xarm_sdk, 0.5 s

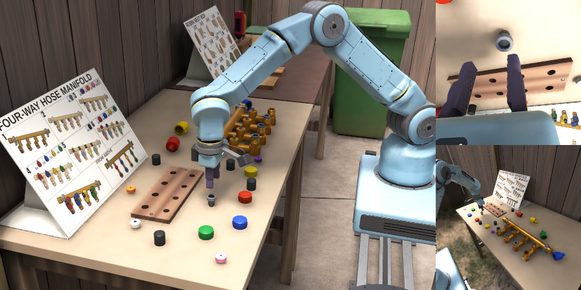R 528 349 71, 1 0 -100, 0 100 0, 40. Camera 204 1311 662, 27 -86 -44, -95 -30 0
arm.set_servo_cartesian([527.9, 349.5, 71.0, -179.9, 0.3, 179.9])
arm.set_gripper_position(469)

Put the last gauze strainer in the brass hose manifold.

arm.set_servo_cartesian([529.1, 361.3, 55.0, -180.1, 0.5, 180.0])
